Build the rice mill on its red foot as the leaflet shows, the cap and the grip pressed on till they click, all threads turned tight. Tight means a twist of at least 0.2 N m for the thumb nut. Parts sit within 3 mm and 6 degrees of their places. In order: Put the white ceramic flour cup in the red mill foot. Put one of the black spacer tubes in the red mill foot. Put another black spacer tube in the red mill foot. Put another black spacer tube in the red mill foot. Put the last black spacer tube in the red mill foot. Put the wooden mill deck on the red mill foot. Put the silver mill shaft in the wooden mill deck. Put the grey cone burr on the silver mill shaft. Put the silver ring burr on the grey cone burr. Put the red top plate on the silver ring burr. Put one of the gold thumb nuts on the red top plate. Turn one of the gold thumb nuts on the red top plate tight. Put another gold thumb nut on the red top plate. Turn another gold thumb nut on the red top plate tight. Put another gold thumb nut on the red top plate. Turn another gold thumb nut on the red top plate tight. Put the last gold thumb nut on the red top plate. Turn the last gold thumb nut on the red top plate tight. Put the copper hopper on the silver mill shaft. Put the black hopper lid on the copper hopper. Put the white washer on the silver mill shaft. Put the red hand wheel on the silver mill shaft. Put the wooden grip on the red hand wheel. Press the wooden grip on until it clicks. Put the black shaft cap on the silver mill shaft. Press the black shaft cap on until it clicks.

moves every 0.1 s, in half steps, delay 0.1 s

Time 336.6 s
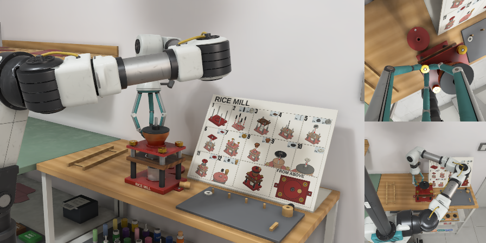C513 R474583557504599488497489401018t500483698i513509699m491509698e514513488

R496498500500500500500
R496496500500498500500t500515496i479491492m512483493
R496496500500492500500t500503499i496498499m502497499
R496496500500482502500t500499500i501500500m499500500
R498496500498474502500t500499500i501501500m499500500
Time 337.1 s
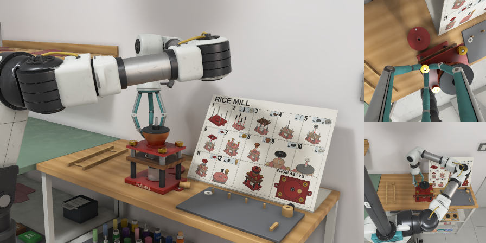C513 R474583557504599489500489401020t500482698i514509699m490510698e514513488

R498498500498464504500t500499500m499500500
R500498502498450506500
R500498502498438506500
R500498502498432508500
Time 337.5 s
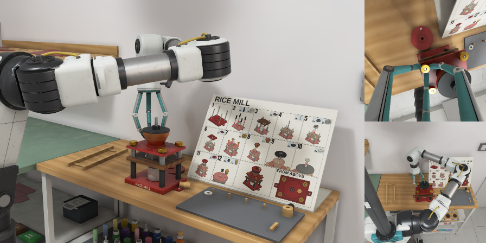C513 R474583558503599489521488403023t500481698i516511699m488511698e514514488

R498498500498440506500t500501501i501499500m496498501
R498498500498460504500
Rt500502501m498499501
Rt500501500i497498499m503498499
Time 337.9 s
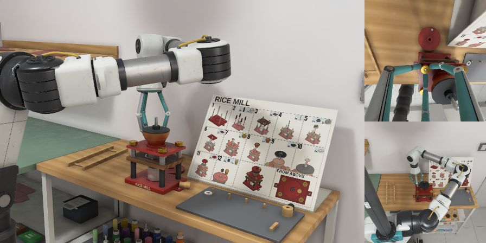C513 R475583558504599489550488414025t500481699i516510699m484509699e514515488

Rt500512496i484490494m516491494
Rt500521492i473484488m528484488
Rt500521492i473484488m528484488
Rm527485487
Rt500520492i472484487m527484487
